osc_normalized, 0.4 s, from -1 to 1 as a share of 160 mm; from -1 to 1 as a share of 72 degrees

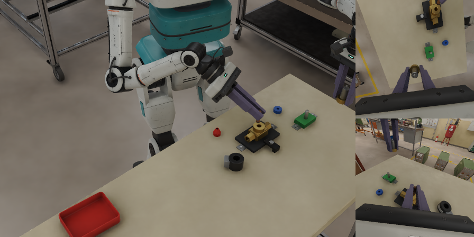R 538 8 103, 63 55 -54, 66 -75 0, 10. L 605 246 143, 0 0 -100, -97 -22 0, 33. Base. Camera 1388 -600 1004, -69 28 -67, 38 93 0

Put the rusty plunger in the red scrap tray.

[0.100, -0.487, 0.104, 0.000, 0.000, -0.105, 1.00, 0.000, 0.000, 0.000, 0.000, 0.000, 0.000, 0.65, 0.000, 0.000, 0.000]
